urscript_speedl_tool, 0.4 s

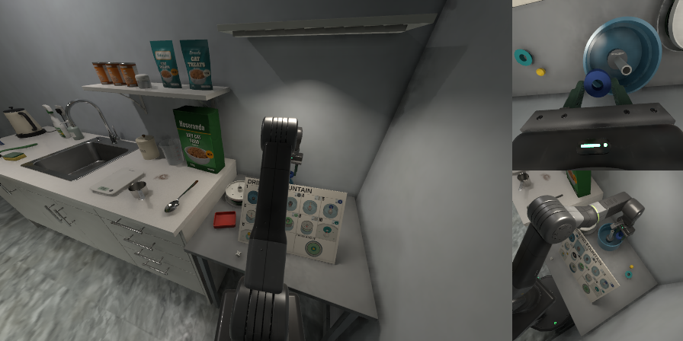R 187 549 781, 0 100 -1, -95 0 32, 49. Base. Camera 720, 0 57 82, 100 0 0

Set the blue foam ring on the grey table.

speedl(in_tool([-0.043, -0.176, 0.111, 0.00, 0.00, 0.00]), a=5)
rq_move(143)
set_base([0.000, 0.000, 0.000])
